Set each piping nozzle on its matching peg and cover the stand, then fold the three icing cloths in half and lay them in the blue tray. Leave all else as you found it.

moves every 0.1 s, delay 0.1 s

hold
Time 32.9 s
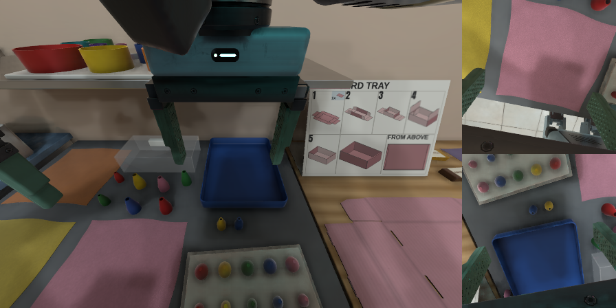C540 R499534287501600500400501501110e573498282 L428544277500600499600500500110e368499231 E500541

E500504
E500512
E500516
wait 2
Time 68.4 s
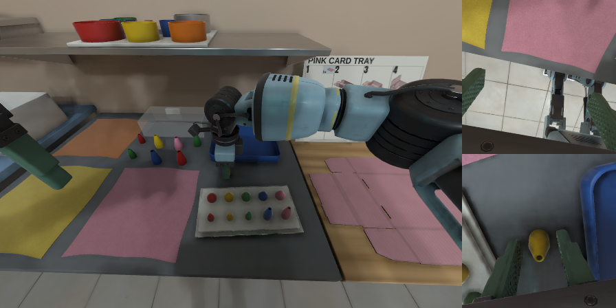C544 R497596328500600500502500600038e566531295 L430542279500600499600500497110e368498235 E502544

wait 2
R500500500
hold
R500500500500500500495
hold
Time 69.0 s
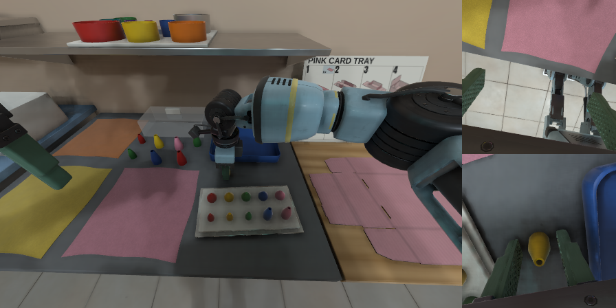C544 R497597328500600500502500600037e566531295 L430542279500600499600500497110e368498235 E502544

R500500500500500500495
hold
R500500500500500500495
hold
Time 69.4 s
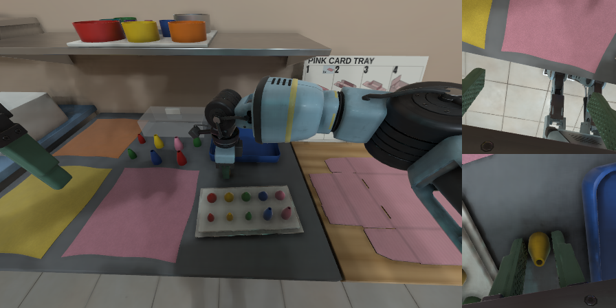C544 R497597328500600500502500600023e566531295 L430542279500600499600500497110e368498235 E502544

R500500500500500500495
hold
R500500500500500500495
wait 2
R500494500
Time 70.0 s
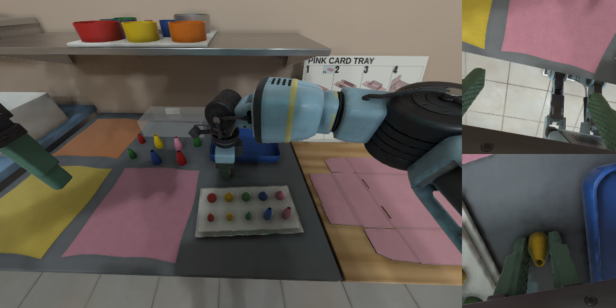C544 R497597328500600500502500600022e566531295 L430542279500600499600500497110e368498235 E502544

R500487499
R500482498e499486498
R500481496e502486497
R500483490
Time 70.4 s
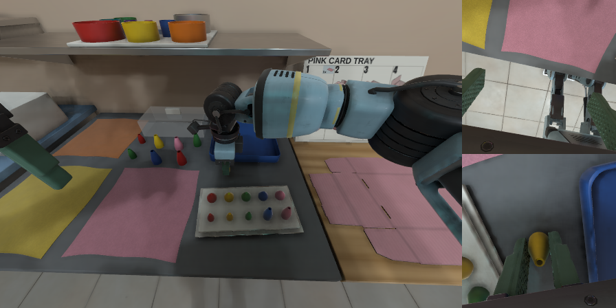C544 R497591327500600500502500600022e566527295 L430543279500600499600500497110e368498235 E502544

R501487483
R502488476
R503491470
R503494470
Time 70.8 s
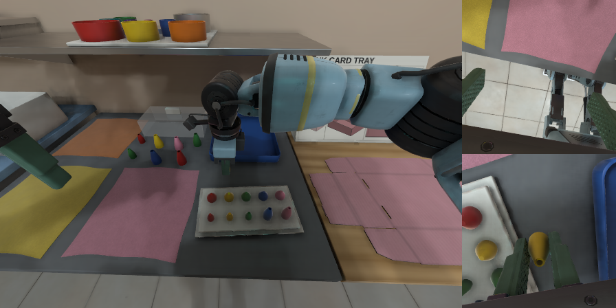C544 R497585319500600501502499600022e570522293 L430542279500600499600500497110e368498235 E502544

R502498471
R502500472
R502500473
R502500473e505492497
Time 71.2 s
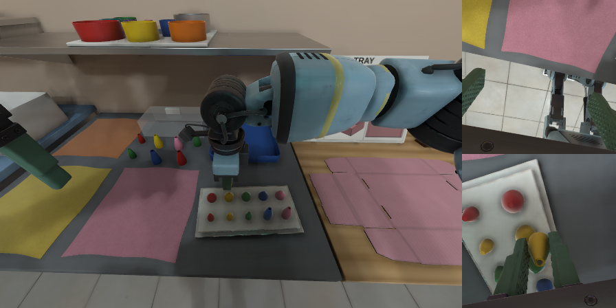C544 R498584306500600501502499600022e574520292 L430542279500600499600500497110e368498235 E502544

R502500473
R502501475
R501501478
R501500484
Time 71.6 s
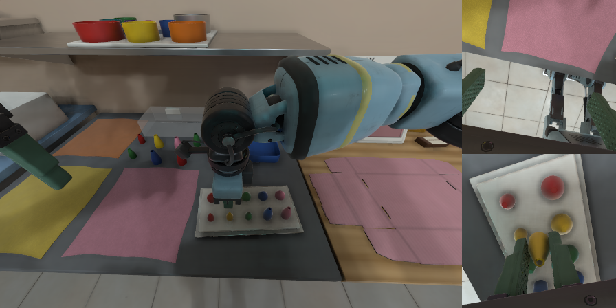C544 R499584295500600500502500600022e575518291 L430542279500600499600500497110e368498235 E502544

R501500489
R500501494
hold
hold
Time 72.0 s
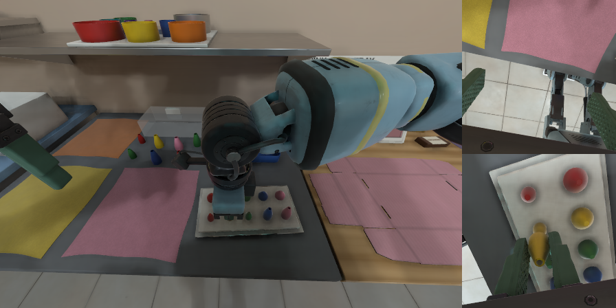C544 R499584290500600500502500600022e575517291 L430542279500600499600500497110e368498235 E502544

hold
hold
R500502500
R500504501
R500505501
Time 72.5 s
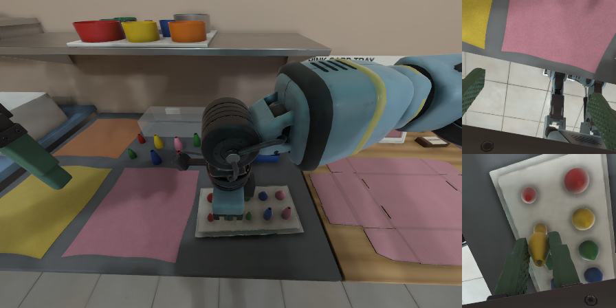C544 R499585290500600500502500600022e575518291 L430542279500600499600500497110e368498235 E502544

R499505501
R499505500
R500506500
R500506500
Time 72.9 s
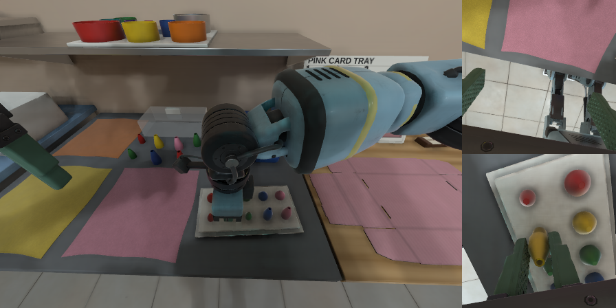C544 R499588291500600500502500600022e575519292 L430542279500600499600500497110e368498235 E502544

R500505500
R500505500
R500506500
R500506500
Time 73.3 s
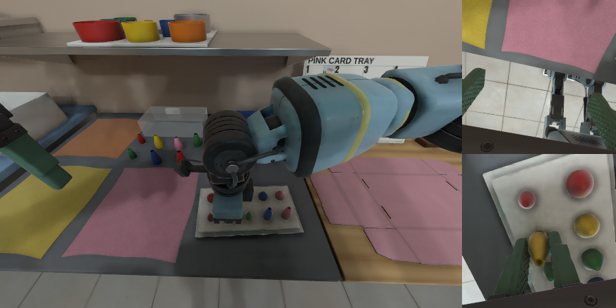C544 R499590291500600500502500600022e574520292 L430542279500600499600500497110e368498235 E502544

R500506500
R500505500
R499504500
R499503500
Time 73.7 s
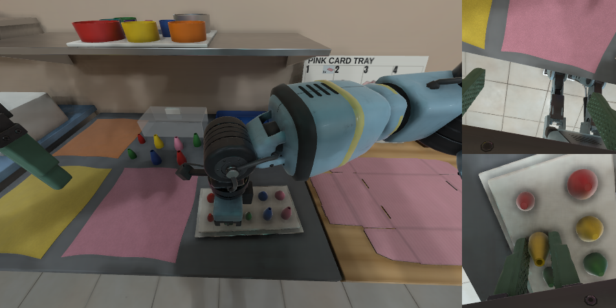C544 R499592291500600500502500600022e574522293 L430542279500600499600500497110e368498235 E502544

hold
hold
hold
R499501500500500500516
hold
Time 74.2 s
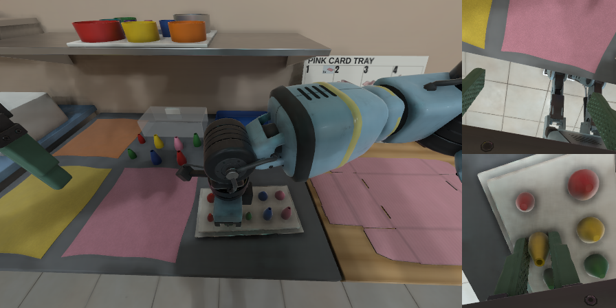C544 R499593291500600500502500600027e574522293 L430542279500600499600500497110e368498235 E502544

R500500500
hold
hold
hold
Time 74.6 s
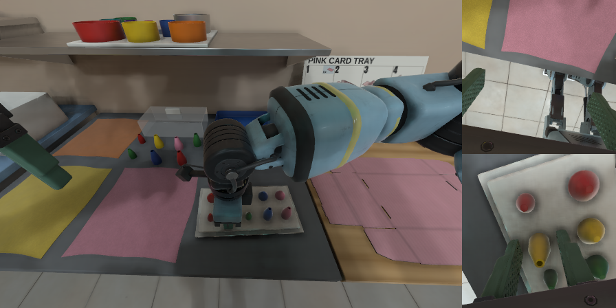C544 R499593291500600500502500600038e574522293 L430542279500600499600500497110e368498235 E502544

R500491500
R500481500
R499474500
R501472500e503483494
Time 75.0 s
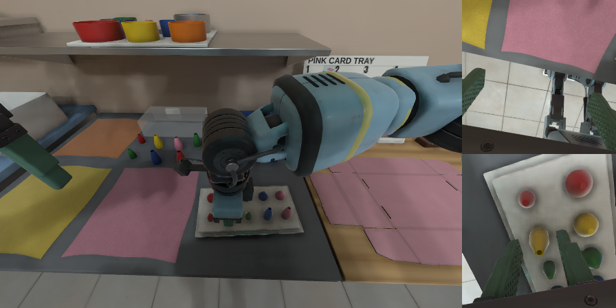C544 R499586291500600500502500600038e575518292 L430542279500600499600500497110e368498235 E502544

R507477500
R514484501
R526489503
R536491504
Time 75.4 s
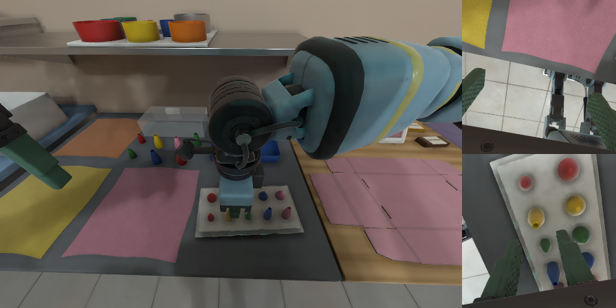C544 R506577291500600500502500600038e582514289 L430542279500600499600500497110e368498235 E502544

R544492505
R548494505500500500500e547501481
R548496505e546504479
R545497504e542505478
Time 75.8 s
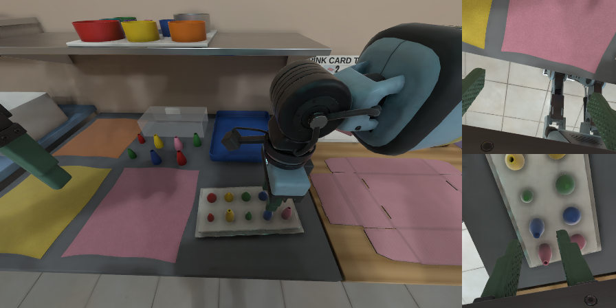C544 R526575293499600500502500600038e602515281 L430542279500600499600500497110e368498235 E502544

R541498503
R539498502
R539499502
R538499503
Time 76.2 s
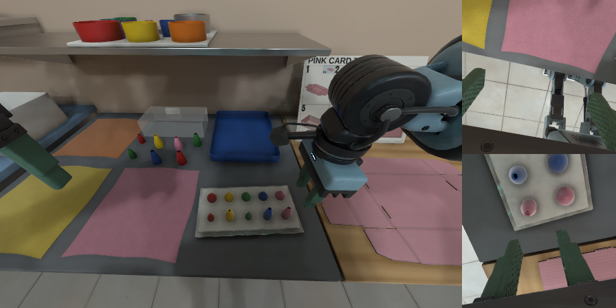C544 R544574294499600500502500600038e617519271 L430542279500600499600500497110e368498235 E502544

R539499503e527507474
R539499502
R539499501
R539499502
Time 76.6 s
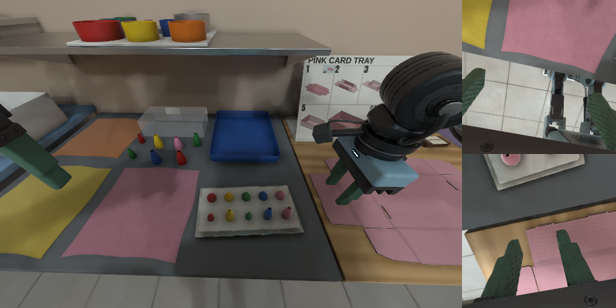C544 R561573295499600500502500600038e629523259 L430542279500600499600500497110e368498235 E502544

R539500502
R539500502
R539500501e515507473
R539499501
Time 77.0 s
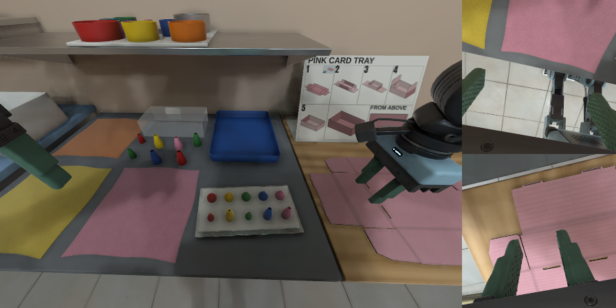C544 R578573296499600500502500600038e637528247 L430542279500600499600500497110e368498235 E502544

R535499501
R530500500
R523500500
R515500500
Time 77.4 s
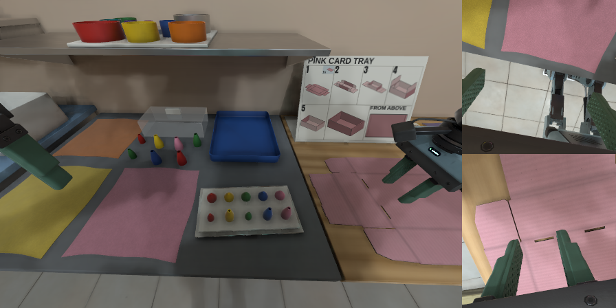C544 R591573296499600500502500600038e641532238 L430543279500600499600500497110e368498235 E502544

R508500500
hold
hold
hold
hold
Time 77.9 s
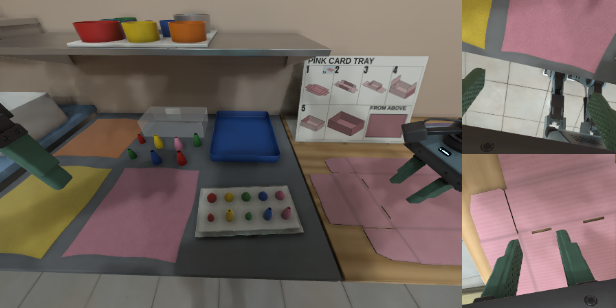C544 R594573296499600500502500600038e641533237 L430543279500600499600500497110e368498235 E502544

L499500500500499500500
L497500501501497500500
L496500502501494499500
L494501503501492499500
L492501503501490499500e497502492
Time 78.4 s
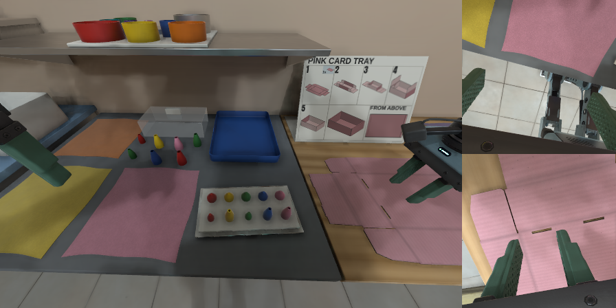C544 R593573296499600500502500600038e641533237 L428543280501600500600499505110e367500234 E502544

L490500504502489498500e496503490
L489500504502487497500e494506490
L488502504502484497500e494508490
L486503505502482497500e494509489
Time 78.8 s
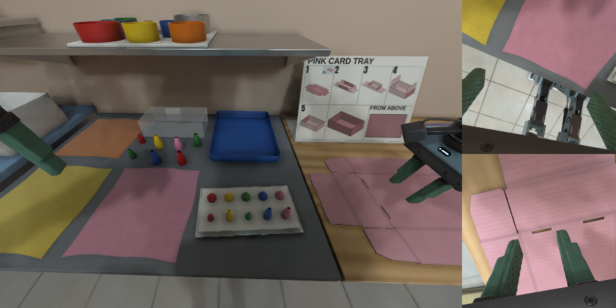C544 R593573296499600500502500600038e641533237 L423543282505600504597495526110e365502229 E502544

L485503506502481497500e492510488
L484503506502479496500e492511488
L483505506502478495500e491514488
L483506506501477494500e491516488
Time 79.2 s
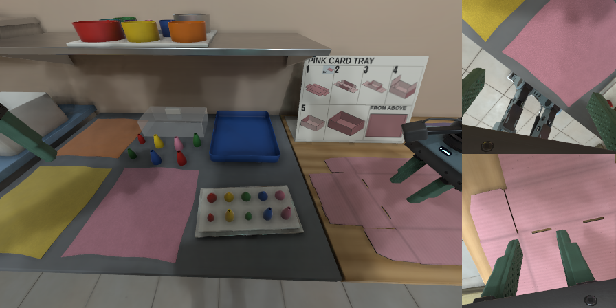C544 R593573296499600500502500600038e641533237 L416545285509599508583488554110e361507224 E502544

L483507507501476493500e492517489
L484509507501475493500e492518490
L485510507500475493500e492519492
L487512507499475492500e492522494
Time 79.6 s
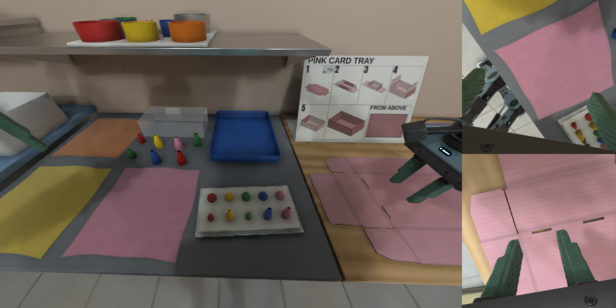C544 R593573296499600500502500600038e641533237 L410549288516598514555480581110e357516220 E502544

L488514509499474491500e493523495
L490515510498475491500e494522498
L492516510497475490500e494524499
L495517511497475490500e495525502
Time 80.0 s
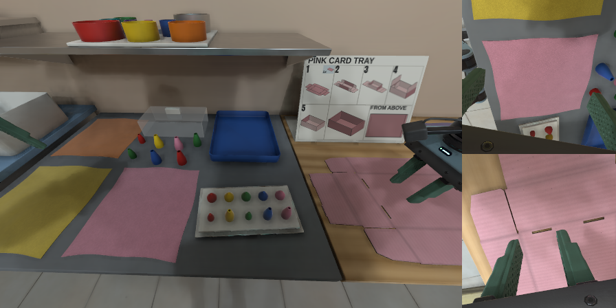C544 R593573296499600500502500600038e641533237 L405555292524595518517478596110e354526219 E502544

L498517513496476490500e496524506
L502518514495477490500e497523509
L505518514495478491500e498522512
L508517515494479491500
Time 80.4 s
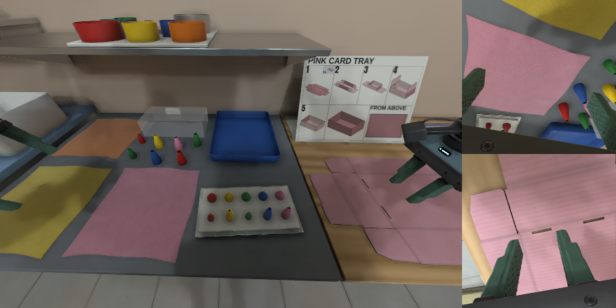C544 R593573296499600500502500600038e641533237 L406563298531593521479485597110e353537222 E502544

L511516516494479492500
L514517517493480493500
L516516517493481493500e503516522
L518514517494482494500e503502519
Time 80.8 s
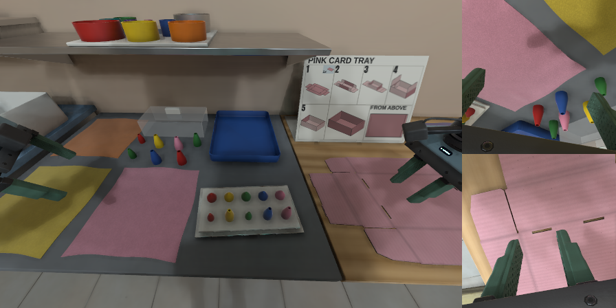C544 R593573296499600500502500600038e641533237 L413571305535591521449500586110e354546232 E502544

L519511516494483496500e504501520
L521512516493482496500e506504524
L521511516494483497500e507501524
L519509515495485499500e507499523
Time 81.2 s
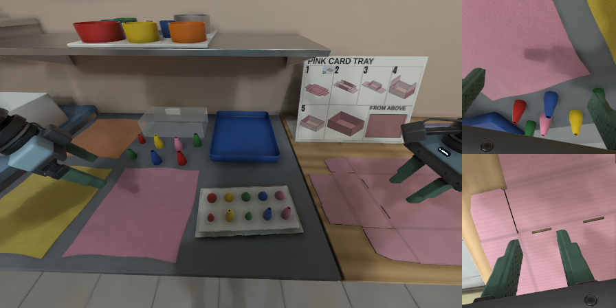C544 R593573296499600500502500600038e641533237 L421576312534592521429510570110e357547242 E502544

L519507514496485500500e508497523
L518506513496485500500e508493521
L517506512497486501500e509493521
L515505512498486501500e509491519
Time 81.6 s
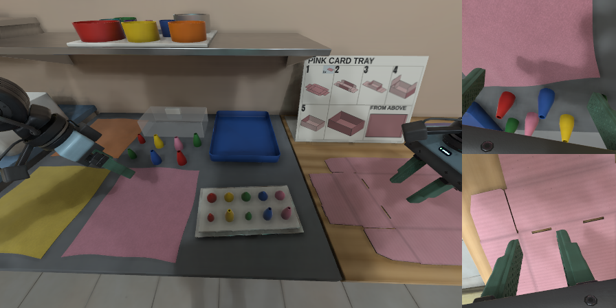C544 R593573296499600500502500600038e641532237 L429578318528593522415513551110e361544252 E502544

L514504511498487502500e509488518
L511502510499487503500e509488517
L509502510500488503500e508487514
L507502509500489502500e508485513
